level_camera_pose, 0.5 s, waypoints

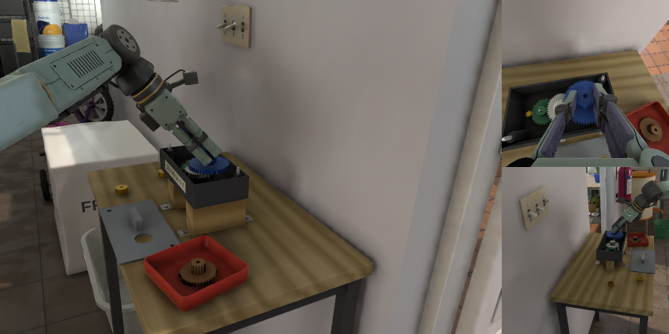R -80 276 761, 62 76 20, 30 0 -95, 27. Camera 1214, 1 38 93, 100 -3 0
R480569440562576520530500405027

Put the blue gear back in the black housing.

R480572440562576519530500405021
